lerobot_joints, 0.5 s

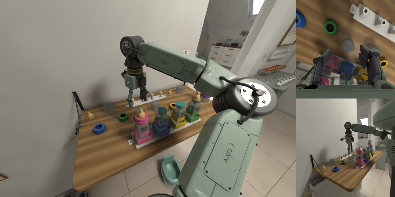R joints 33 117 -68 102 -58 104 11, 605 190 111, 0 -1 -100, 92 -38 1, 78. Torso joints 618. Base. Camera 240 26 405, 79 24 -57, 29 -96 0
{"j1.pos": 32.5, "j2.pos": 117.5, "j3.pos": -67.7, "j4.pos": 101.8, "j5.pos": -57.9, "j6.pos": 104.0, "j7.pos": 11.0, "grip.pos": 65, "t1.pos": 618.1, "forward.pos": 0.0, "left.pos": 0.0, "turn_left.pos": 0.0}

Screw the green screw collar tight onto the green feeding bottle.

{"j1.pos": 21.4, "j2.pos": 115.3, "j3.pos": -73.8, "j4.pos": 104.3, "j5.pos": -61.1, "j6.pos": 98.0, "j7.pos": 11.3, "grip.pos": 65, "t1.pos": 618.0, "forward.pos": 0.0, "left.pos": 0.2, "turn_left.pos": 0.0}
